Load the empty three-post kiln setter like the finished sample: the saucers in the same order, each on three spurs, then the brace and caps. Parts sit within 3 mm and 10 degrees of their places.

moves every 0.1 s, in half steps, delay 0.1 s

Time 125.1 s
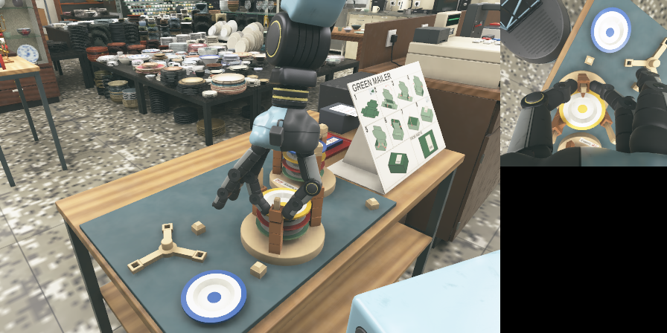C528 R511586376489597476406498534020t500477675i530599675m500520678r470595676e552417351

R500500500t500494500i500508495m500506500r500510495
Rt500494500i500514491m500507500r500519489
Rt500496500i500519487m500505500r500520488
R500492500t500499500i500516489r500519487
R500476500i500513490
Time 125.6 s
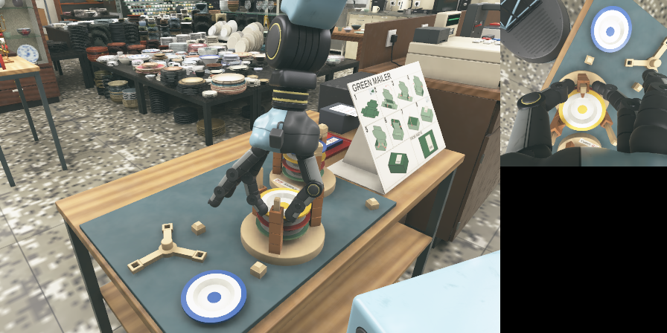C528 R511586376489597476406498534032t500471675i530614666m500526678r470613666e552416351

R501456516500502500500r500509493
R500440544502508498500i500504496
R497442580504514496500r500503497
R496456610506520492500
R495474628508522492500i500501499e475518519
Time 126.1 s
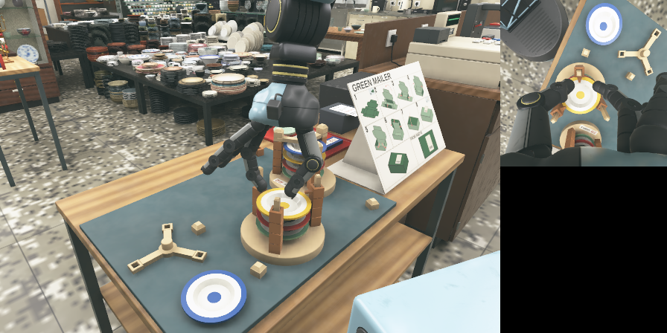C528 R511574387489597479408498540032t500471675i530624658m500527678r470624658e554413346

R495488636508524492500
R495492636510526494500
R497496636510526494500
R497496636510526494500
R495498636510524494500
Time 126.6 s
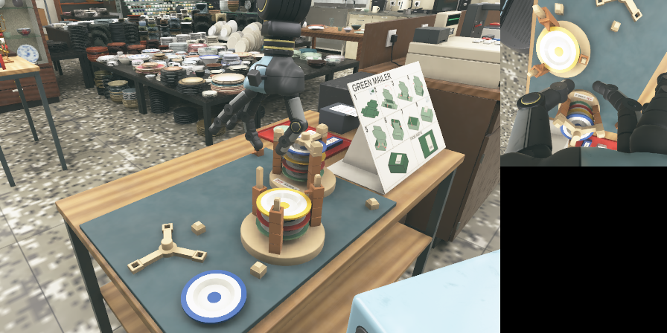C528 R510571420492599487419501559032t500471675i530624657m500527678r470624657e547422356

R493498636510524494500
R495498636510526496500
R495498636512526496500
R497500638512526496500
R493508634512524498500
